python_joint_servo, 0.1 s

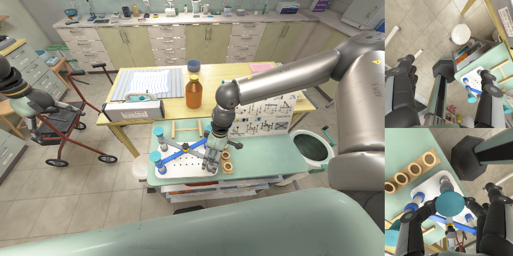R joints 104 37 -117 126 -67 5 30, 374 -154 201, -13 3 -99, -83 55 12, 28, tips 0 -23 142, 23 78 145, 0 23 145, -23 78 145. L joints 135 55 -136 95 -82 23 -107, 516 429 365, 0 0 -100, 65 -76 -1, 126, tips 0 76 145, 23 -74 147, 0 -74 147, -23 -74 147. Torso joints 845. Base. Camera 127 -10 763, 59 -10 -80, -16 -99 0
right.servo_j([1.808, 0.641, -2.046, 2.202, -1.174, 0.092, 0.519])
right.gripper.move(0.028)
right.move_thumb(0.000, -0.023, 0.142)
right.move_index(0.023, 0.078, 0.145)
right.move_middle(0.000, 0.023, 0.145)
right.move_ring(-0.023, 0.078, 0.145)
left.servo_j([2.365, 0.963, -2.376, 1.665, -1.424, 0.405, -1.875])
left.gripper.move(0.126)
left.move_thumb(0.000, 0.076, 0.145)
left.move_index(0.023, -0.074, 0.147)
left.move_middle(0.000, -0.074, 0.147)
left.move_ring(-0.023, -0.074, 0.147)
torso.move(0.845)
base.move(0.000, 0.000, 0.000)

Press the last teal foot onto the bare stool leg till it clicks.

right.servo_j([1.778, 0.636, -2.061, 2.180, -1.160, 0.066, 0.500])
right.gripper.move(0.013)
right.move_thumb(0.000, 0.003, 0.131)
right.move_middle(0.000, -0.018, 0.123)
left.servo_j([2.360, 0.956, -2.376, 1.656, -1.423, 0.409, -1.877])
